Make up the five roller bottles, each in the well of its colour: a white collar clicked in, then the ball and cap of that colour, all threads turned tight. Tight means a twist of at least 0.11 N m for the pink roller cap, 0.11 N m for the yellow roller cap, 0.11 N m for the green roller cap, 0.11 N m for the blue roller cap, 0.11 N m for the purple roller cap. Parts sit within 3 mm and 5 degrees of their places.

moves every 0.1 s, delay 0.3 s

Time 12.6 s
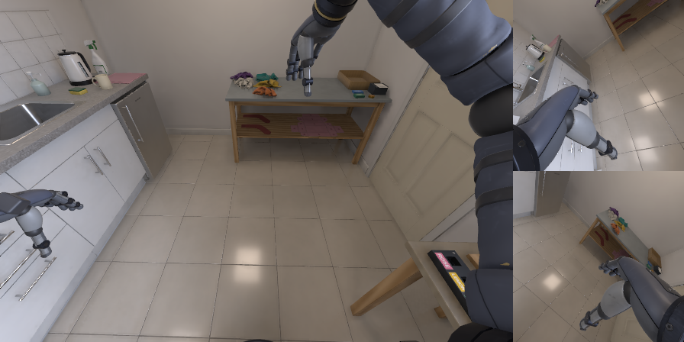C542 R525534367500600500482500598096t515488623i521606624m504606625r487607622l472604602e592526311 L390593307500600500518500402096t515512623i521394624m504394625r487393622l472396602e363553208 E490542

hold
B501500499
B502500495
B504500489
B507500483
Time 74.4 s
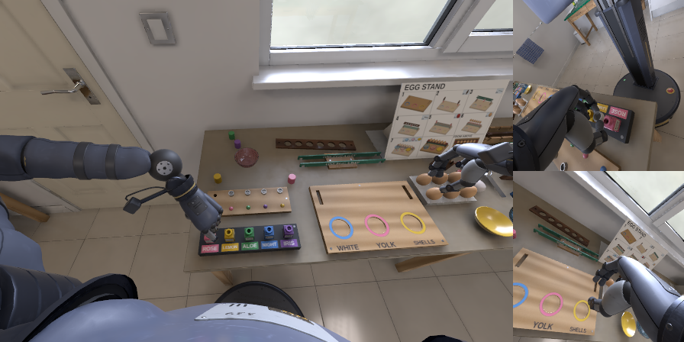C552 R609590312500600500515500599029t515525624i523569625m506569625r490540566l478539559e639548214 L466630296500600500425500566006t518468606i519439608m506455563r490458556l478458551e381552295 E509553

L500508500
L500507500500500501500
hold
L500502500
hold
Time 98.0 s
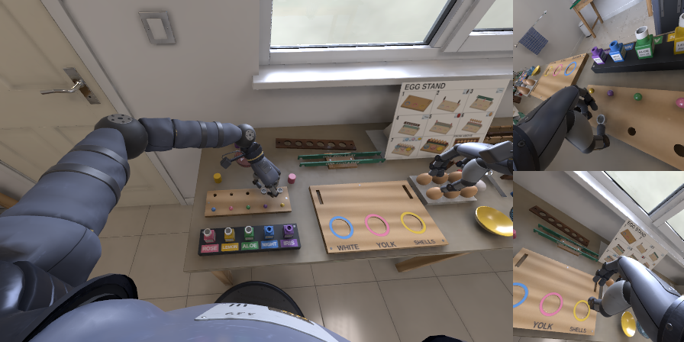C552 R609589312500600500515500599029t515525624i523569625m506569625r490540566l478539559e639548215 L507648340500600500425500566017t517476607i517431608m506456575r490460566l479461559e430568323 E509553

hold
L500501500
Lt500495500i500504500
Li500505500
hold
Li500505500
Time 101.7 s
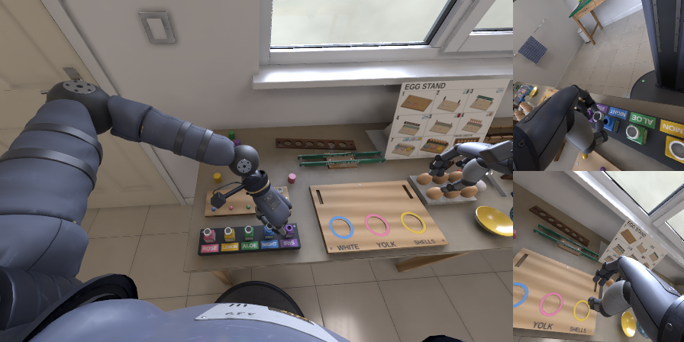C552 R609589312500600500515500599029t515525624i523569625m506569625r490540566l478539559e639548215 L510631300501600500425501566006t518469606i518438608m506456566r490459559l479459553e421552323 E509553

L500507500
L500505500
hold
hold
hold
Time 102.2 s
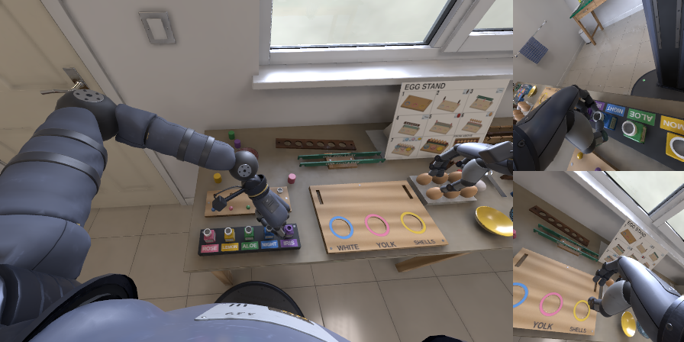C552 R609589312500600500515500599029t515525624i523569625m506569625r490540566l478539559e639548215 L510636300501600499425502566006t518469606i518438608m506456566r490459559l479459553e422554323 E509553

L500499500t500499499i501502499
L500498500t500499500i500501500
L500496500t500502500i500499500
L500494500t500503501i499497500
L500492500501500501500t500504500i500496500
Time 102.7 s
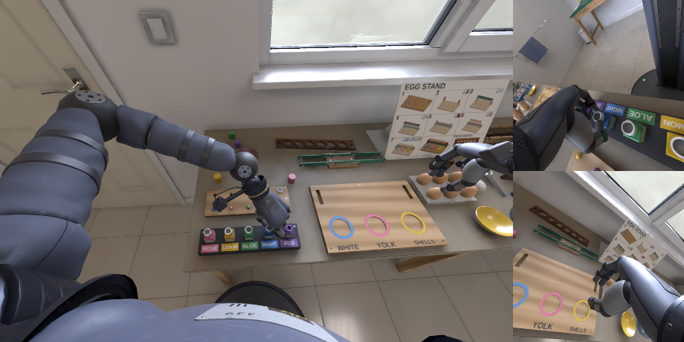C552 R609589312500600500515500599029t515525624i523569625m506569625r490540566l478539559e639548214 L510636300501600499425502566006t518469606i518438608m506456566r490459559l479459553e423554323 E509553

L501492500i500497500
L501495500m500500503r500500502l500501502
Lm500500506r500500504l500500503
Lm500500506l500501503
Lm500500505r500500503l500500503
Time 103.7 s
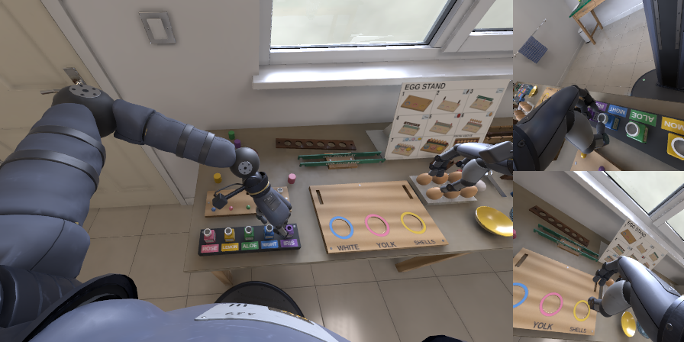C552 R609589312500600500515500599029t515525624i523569625m506569625r490540566l478539559e639548215 L510632300501600500425501566010t517471607i518436608m506457574r490460564l478460558e423552323 E509553

L500502500t500498500i500506500
L500503499t500498500i501506500
L500505499t500497500i501506500
L500509500t500497500
L499513501t500497500i500502500
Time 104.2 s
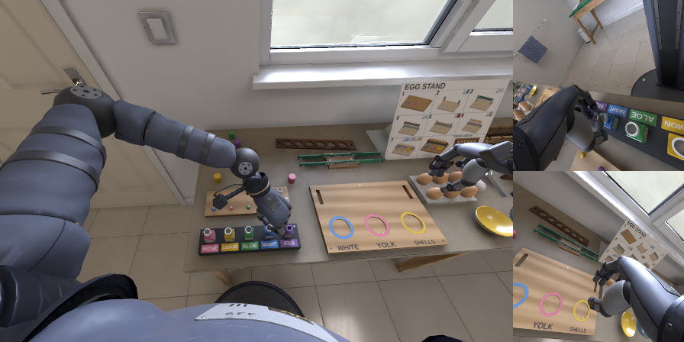C552 R609589312500600500515500599029t515525624i523569625m506569625r490540566l478539559e639548215 L510633300501600500425501566001t518467607i519444608m506457574r490460566l478461559e423552323 E509553

L498517501t500498501e504505501
L497516501t500499502e505504501
L497515501501501501500t500498502e501508500
Le502508500
hold
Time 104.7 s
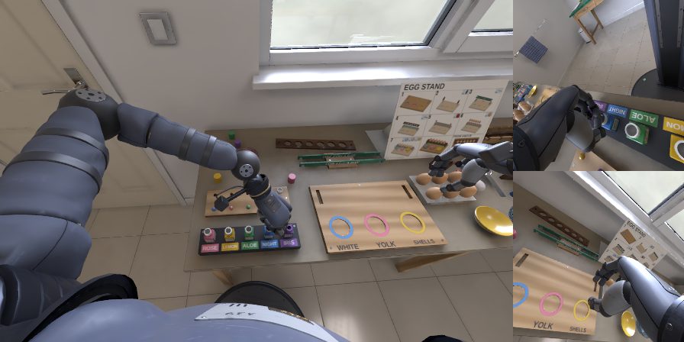C552 R609589313500600500515500599029t515525624i523569625m506569625r490540566l478539559e639548215 L511635301501600500424501565000t517462604i520450604m506457574r490460566l478461559e424553325 E509553

Lt500503502i499497503
L497514501t501498500i500500501l501500500
L497506501t500501501i499496502
L497497501t500508503i498487504
L499490503t500513503i497482504
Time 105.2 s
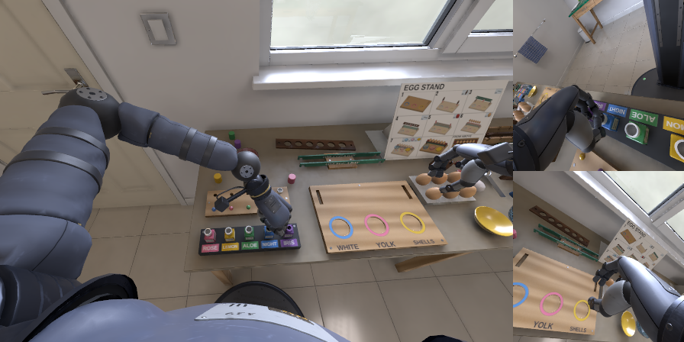C552 R609590313500600500515500599029t515525624i523569625m506569625r490540566l478539559e639548215 L511635301501600501425500566000t517462603i520450604m506457574r490460566l478461559e424553324 E509553

L502486507t500513503i498484502
L506493519
L510505533t499503500e509510502
L513514540e515515503
L514517542t500500499e518517503
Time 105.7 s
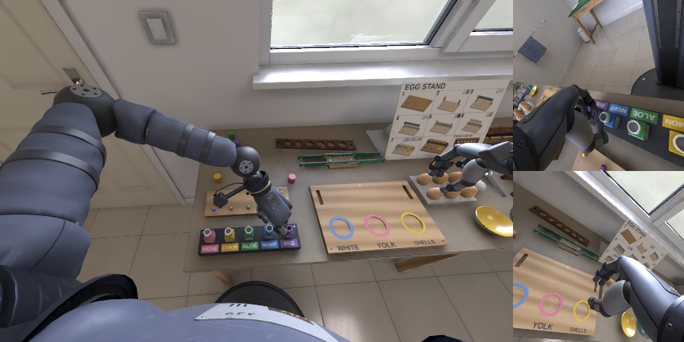C552 R609589312500600500515500599029t515525624i523569625m506569625r490540566l478539559e639548215 L511631303501600501425500566015t517474607i517432607m506457574r490460566l479461559e423552324 E509553

L513517542500500500500e519519502
L513517540e521521501
L513516538e525519501
L511515536e524515500
L508512528e521511500
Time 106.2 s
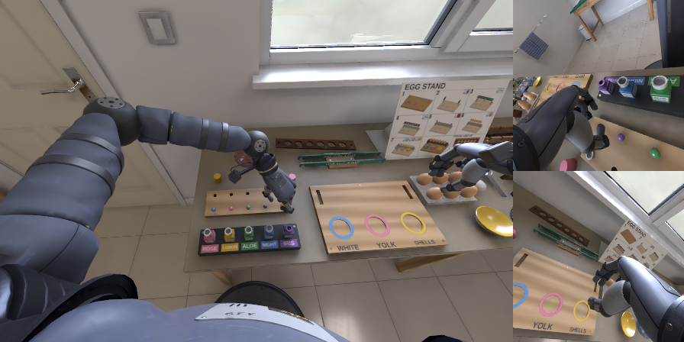C552 R609589312500600500515500599029t515525624i523569625m506569625r490540566l478539559e639548214 L518638325500600500425500566017t517476606i517430607m506457574r490460566l479461559e433562325 E509553

L506508519
L503504509
hold
hold
L498506502
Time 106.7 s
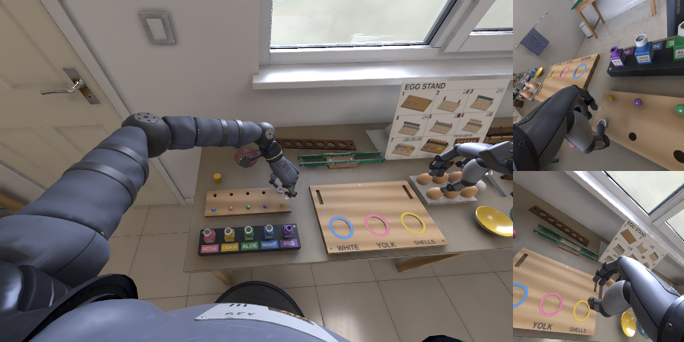C552 R609589312500600500515500599029t515525624i523569625m506569625r490540566l478539559e639548214 L523645340500600500425500566017t517476606i517430607m506457574r490460566l479461559e443568325 E509553

L497511504500499500500
L498513502
L499511501
L499506500
hold
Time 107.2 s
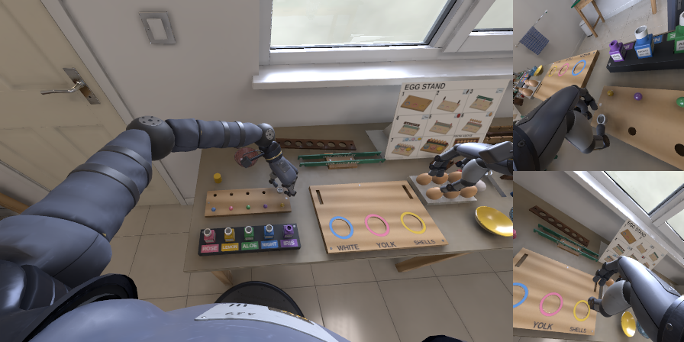C552 R609589312500600500515500599029t515525624i523569625m506569625r490540566l478539559e639548214 L522648341500600500425500566017t517476606i517430607m506457574r490460566l479461559e444570324 E509553

hold
Lt500495500i500504500
L500500500
Li500504500
Li500504500
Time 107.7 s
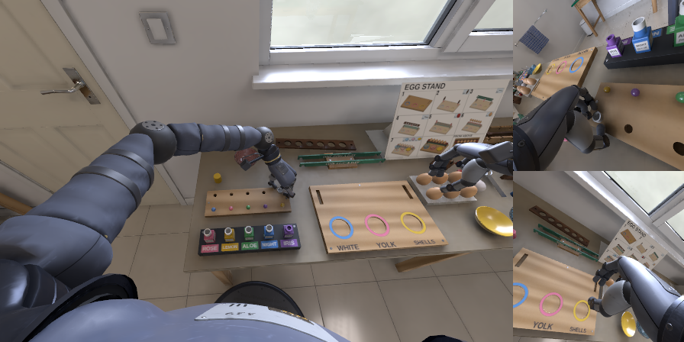C552 R609589312500600500515500599029t515525624i523569625m506569625r490540566l478539559e639548215 L522650341500600500425500566016t517475606i517431607m506457574r490460566l479461559e444571324 E509553

Lt500499500i500504500
Lt500499500i500504500
Lt500498500i500504500
Lt500497500i500499500
Lt500500499i500501499
Lt501497498i501504498m500500498r500500498l500500498
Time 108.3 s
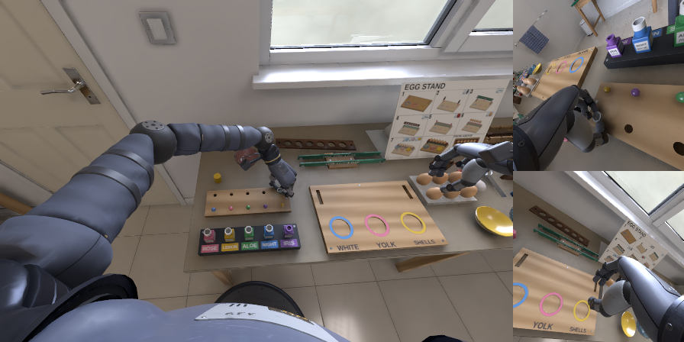C552 R609589312500600500515500599029t515525624i523569625m506569625r490540566l478539559e639548215 L522650341500600500425500566008t517470606i518437607m506457574r490460566l479461559e444571324 E509553

Lt501495497i501508497m500500497r500500497
Lt501494498m500500497l500500497
Lt500493498i501507498m500500497r500500497
Lm500500497r500500497l501499498
L500496499i501508497m500500497l501499498
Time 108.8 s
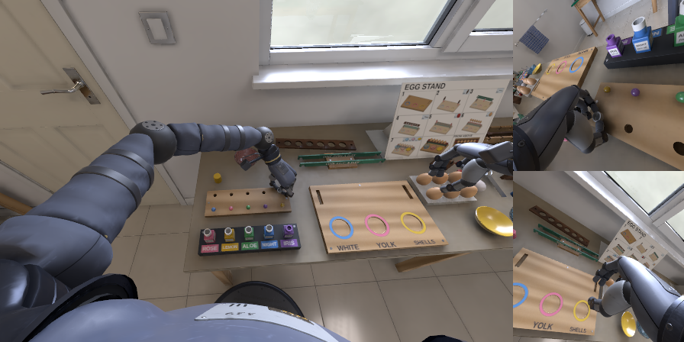C552 R609589312500600500515500599029t515525624i523569625m506569625r490540566l478539559e639548214 L522650341500600500425500566006t518469606i518438607m506457572r490460564l479461558e444571324 E509553

L500488499t501492497m500500497r500500497l501499498
L500481491e493485504
L501478476m500500497r500499497l500500498e487480504
L502479464e486481503
L503481458m500500497l500500498e488483502
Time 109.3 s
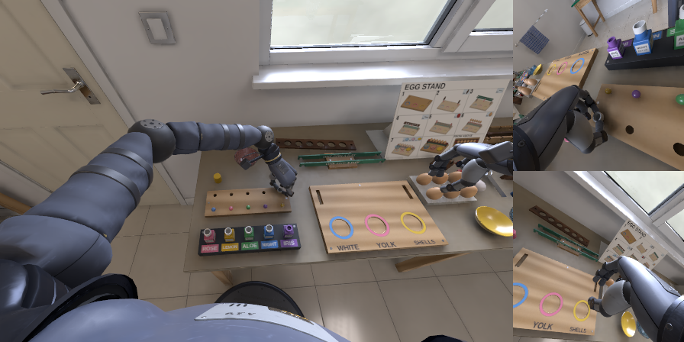C552 R609589312500600500515500599029t515525624i523569625m506569625r490540566l478539559e639548214 L522647341500600500424500566006t517469606i518439608m506457567r491460560l479460554e442568324 E509553

L503483456e492482502
L502484455m500499498r499499499l500499499
L503484456
L503484459
L502487465m500499500r500499499l500499499e503484501
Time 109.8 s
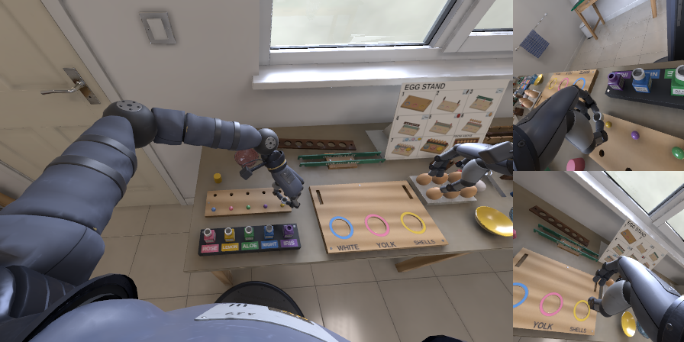C552 R609589312500600500515500599029t515525624i523569625m506569625r490540566l478539559e639548215 L524636320500600501424500566006t518469607i518439608m506457564r491459557l479459552e436557326 E509553

Re501500500 L501491474e505485501
L501495485
hold
hold
L500500500
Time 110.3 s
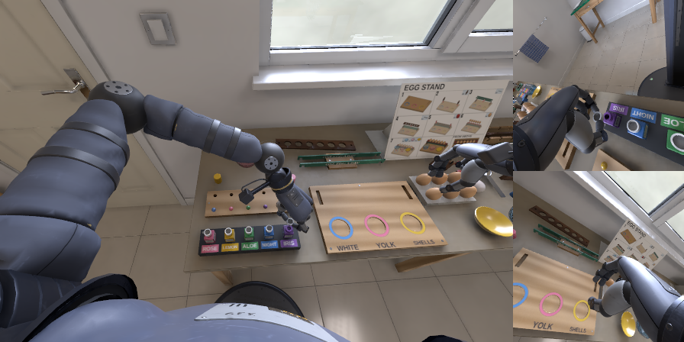C552 R609590312500600500515500599029t515525624i523569625m506569625r490540566l478539559e639548215 L525630301500600501424500566007t518469607i518439608m506455563r490458556l478458551e437549326 E509553

hold
L500503501499500500500
L500509502498500499500
L500512502498500499500
L499511501
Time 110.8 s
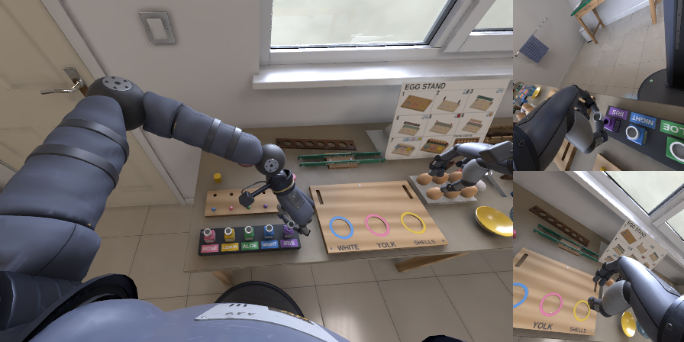C552 R609589312500600500515500599029t515525624i523569625m506569625r490540566l478539559e639548215 L525629300500600500425500566007t518469607i518439608m506455563r490458556l478458551e437550326 E509553

L500509501
L500508500
L500506499
hold
hold
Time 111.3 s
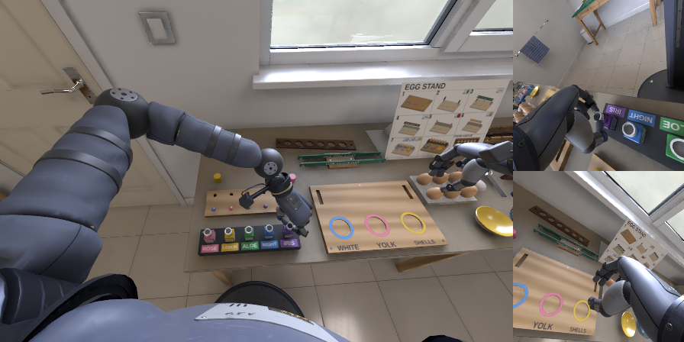C552 R609589312500600500515500599029t515525624i523569625m506569625r490540566l478539559e639548215 L525635301501600498425502566007t518469607i518439608m506455563r490458556l478458551e437555326 E509553

L500500500t500495498i501506497r500499500
L500499500t500498499i500502499r500499500
L500497500t500501500i500499500r500501500
L500494500t500502500i500498500r500501500
L500491501501500501500t500504501i500497500
L500491501t500504501i500497500e503487501
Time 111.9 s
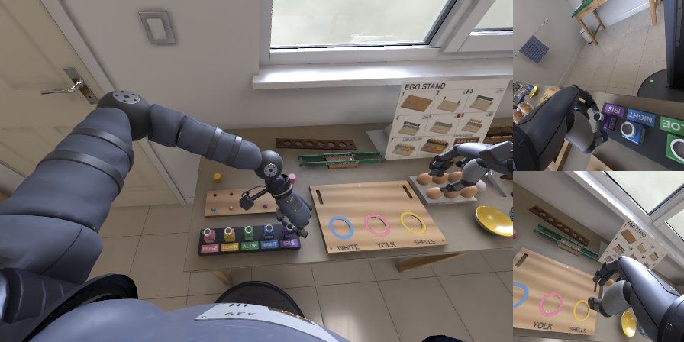C552 R609589312500600500515500599029t515525624i523569625m506569625r490540566l478539559e639548214 L525635301501600498425502566007t518469607i518438608m506455563r490457556l478458551e437555326 E509553

L500494500501500501500t500502500i500497500m500500501r500500501l500500501e503489501
Lm500501505r500500503l500502504e501496500
Lm500500506r500501503l500501503
Lm500500506r500501507l500501504
Lm500500506
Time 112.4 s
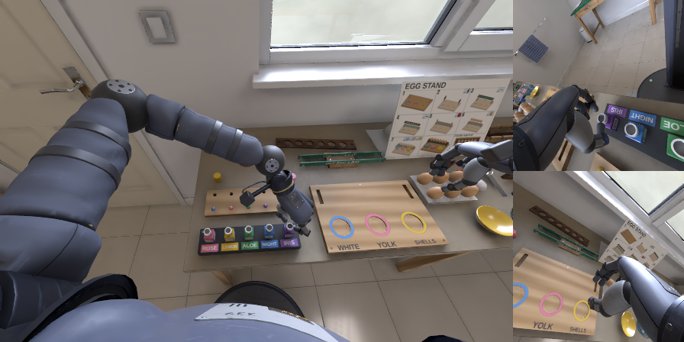C552 R609589312500600500515500599029t515525624i523569625m506569625r490540566l478539559e639548215 L525631301500600499425500566013t518473607i518434608m506455564r490458557l478458552e438551326 E509553

Lm500501505l501502504
L500500500t500495500i500505500m500501504r500500503l501502504
L500501500
Li500505500
L500502500t500498500i501506500
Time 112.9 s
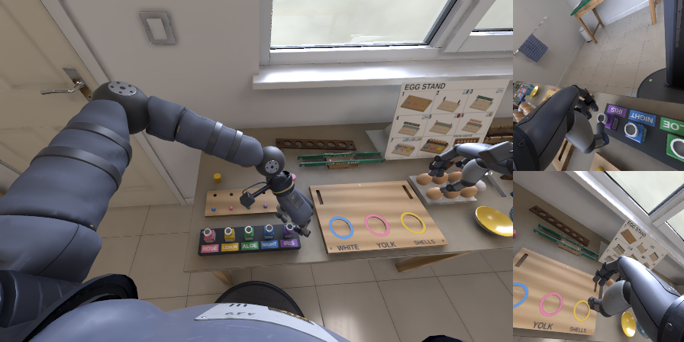C552 R609590312500600500515500599029t515525624i523569625m506569625r490540566l478539559e639548214 L525632301500600500424500566012t518472607i518434608m506456573r490459564l479461558e438551326 E509553

Li501506500
L500501500t500498500i501506500
L499503500t500497500i501506500
L499508500t500497499i501506499
L500511500t500497499
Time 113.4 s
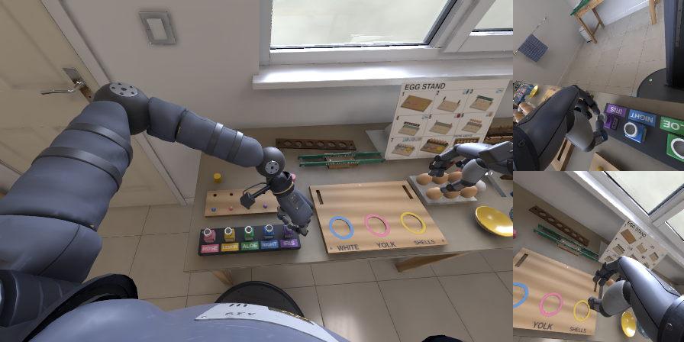C552 R609589312500600500515500599029t515525624i523569625m506569625r490540566l478539559e639548214 L525633301500600500424500566002t518467607i519443608m506457574r490459566l479461559e438552326 E509553

L499515500t500498501
L498516500t500498502
L497515501
hold
Lt500498503
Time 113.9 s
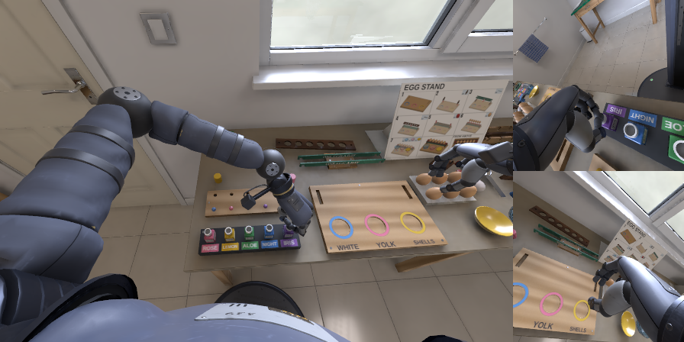C552 R609589313500600500515500599029t515525624i523569625m506569625r490540566l478539559e639548215 L526635302501600500424501565000t517462604i520451604m506456574r490459566l479461559e438554327 E509553

hold
L498510500t500510503i497483504
L498502500t500516505i496477504
L498494501t500518505i495475503
L499487504t500515503i496481502
L499488512t501506500i500499500e496492500
L498495526t500497498i501507500
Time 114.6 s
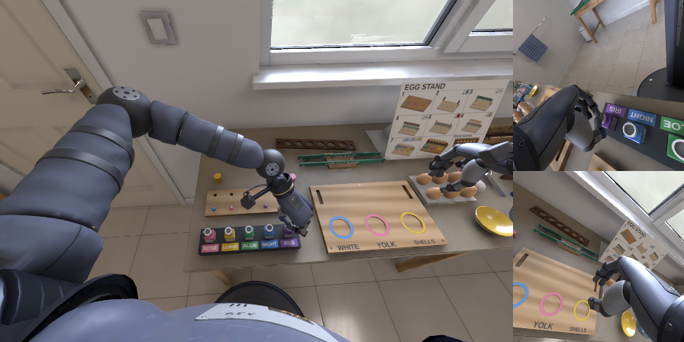C552 R609589312500600500515500599029t515525624i523569625m506569625r490540566l478539559e639548214 L525634301500600499424500565010t517470606i518434607m506456574r490459566l479461559e437553326 E509553

L498504536t500494499i501509500
L498512541
L497519538t500497500e504518499
L498525529e508517499
L499525518
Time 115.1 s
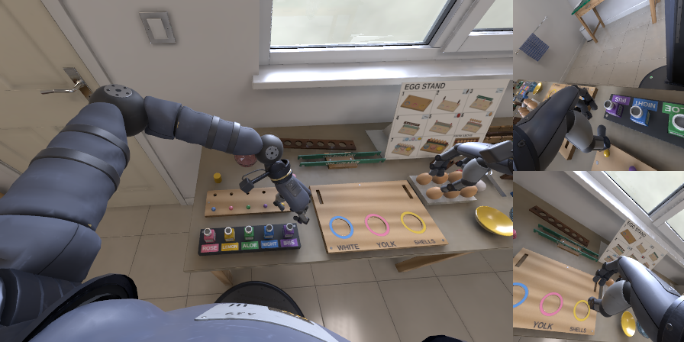C552 R609589312500600500515500599029t515525624i523569625m506569625r490540566l478539559e639548215 L524632314500600499424500566016t517475607i517432608m506456574r490459566l479461559e436556326 E509553

L500521508
L500514503
hold
hold
hold
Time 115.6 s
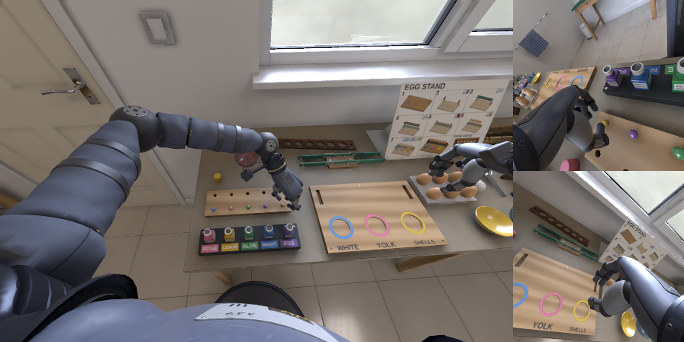C552 R609589312500600500515500599029t515525624i523569625m506569625r490540566l478539559e639548214 L523644325500600499425500566014t517473607i517432608m506456574r490459566l479461559e439565325 E509553

L499506501
L499512503501501500500
L500514502
L500512500
L500507500
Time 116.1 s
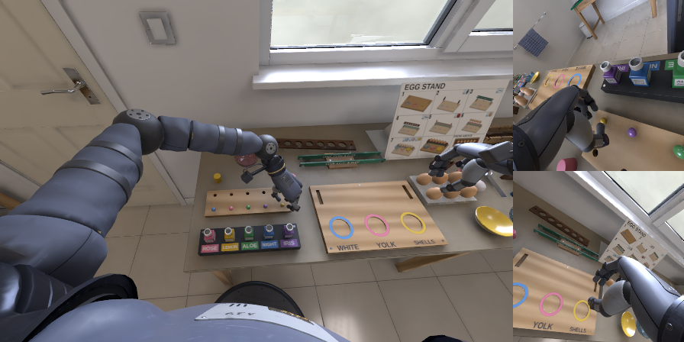C552 R609589312500600500515500599029t515525624i523569625m506569625r490540566l478539559e639548215 L523646326500600500425500566014t517473607i517432608m506456574r490459566l479461559e439567325 E509553

hold
hold
hold
Lt500497499i500505500
hold
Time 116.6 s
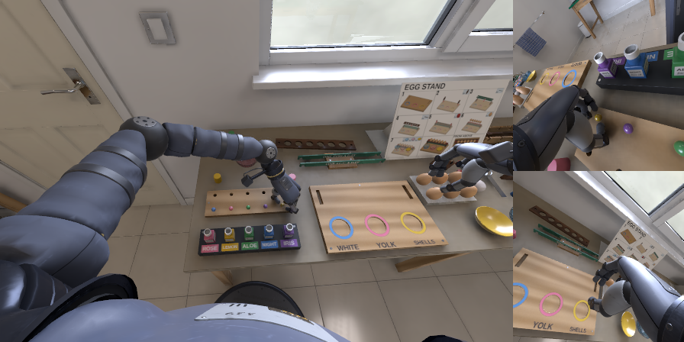C552 R609589312500600500515500599029t515525624i523569625m506569625r490540566l478539559e639548215 L523650326500600500425500566014t517473607i517433608m506456574r490459566l479461559e440569324 E509553

Lt500497500
Lt500498500i500505500
Lt500498500i500501500
Lt500497500i500499500
Lt500497500i500499499
Lt500497500
Lt500500499i500503499
